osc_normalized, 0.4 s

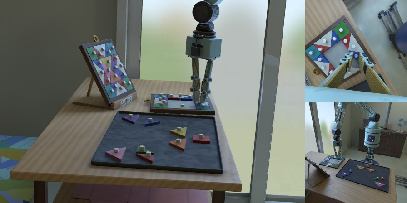R 750 -336 814, 0 0 -100, -77 64 0, 25. Camera 863 1669 1293, 4 -97 -25, -100 -5 4

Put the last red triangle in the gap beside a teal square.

[0.071, 0.265, 0.155, 0.001, 0.004, 0.085, 0.72]
